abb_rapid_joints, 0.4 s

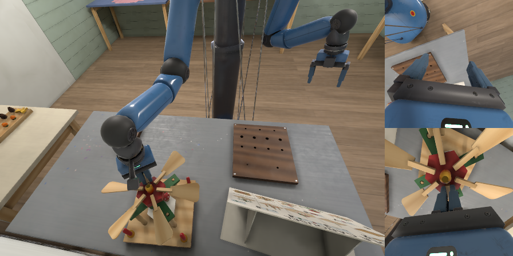R joints 30 33 71 1 -103 136, 564 -486 199, 4 0 -100, 25 -97 1, 9. L joints 17 -20 143 0 -112 -66, 310 287 233, 19 6 -98, 73 66 18, 94. Torso joints 818. Base. Camera 845 -347 721, -65 6 -76, 19 98 -8
T_ROB_R: MoveAbsJ [29.7,33.3,71.1,1.2,-102.5,136.2], vmax, fine, tool0;
T_ROB_R: g_MoveTo 9.0;
T_ROB_L: MoveAbsJ [17.2,-19.9,143.3,-0.1,-112.1,-65.7], vmax, fine, tool0;
T_ROB_L: g_MoveTo 94.0;
Set_torso [818.0];
Set_base [0.0,0.0,0.0];

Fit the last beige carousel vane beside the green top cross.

T_ROB_R: g_MoveTo 24.0;
Set_base [0.0,0.1,0.0];
